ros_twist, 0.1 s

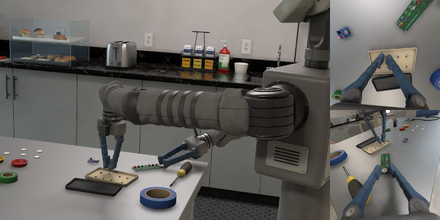R 585 -141 25, 44 83 -33, 88 -47 0, 24. L 679 55 37, 2 0 -100, -100 5 -2, 6. Camera -397 1285 615, 56 -80 -22, -81 -58 5

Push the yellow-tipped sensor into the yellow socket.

right_twist: {linear: {x: 0.000, y: 0.000, z: 0.000}, angular: {x: 0.00, y: 0.00, z: 0.00}}
right_gripper: {position: 0.024}
left_twist: {linear: {x: -0.006, y: 0.032, z: -0.033}, angular: {x: 0.00, y: -0.01, z: 0.08}}
left_gripper: {position: 0.008}
